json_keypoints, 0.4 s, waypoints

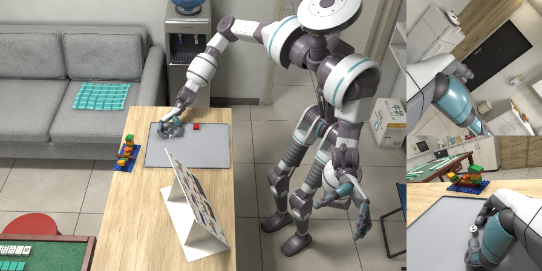R 564 -455 5, 27 67 -69, 93 -38 -1, 17, tips 24 31 133, 26 82 135, 8 55 98. L 542 621 524, 96 21 -16, 22 -98 0, 119, tips 21 14 152, 30 -130 154, 6 -130 154. Base. Camera 1315 1076 1616, -39 -62 -68, -85 53 0
{"right": {"points": [531.7, -535.4, 87.9, 546.6, -448.0, 4.8, 581.0, -462.0, 4.6], "thumb": [24.1, 31.1, 133.1], "index": [25.7, 82.4, 135.5], "middle": [8.0, 54.8, 97.8]}, "left": {"points": [426.0, 595.2, 542.9, 556.8, 553.1, 524.0, 526.6, 688.8, 524.0], "thumb": [21.4, 13.6, 151.9], "index": [29.9, -129.6, 153.6], "middle": [5.8, -130.1, 154.5]}, "base": [0.0, 0.0, 0.000]}

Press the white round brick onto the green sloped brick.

{"right": {"points": [540.1, -526.7, 96.2, 549.1, -447.8, 4.6, 581.3, -459.1, 4.4], "thumb": [24.3, 33.8, 132.1], "index": [25.7, 79.3, 134.4], "middle": [8.0, 53.6, 93.0]}, "left": {"points": [426.2, 595.0, 543.0, 556.9, 552.9, 524.1, 526.8, 688.6, 524.1], "thumb": [21.4, 13.5, 151.9], "index": [29.9, -129.5, 153.6]}, "base": [-0.1, 0.0, 0.000]}
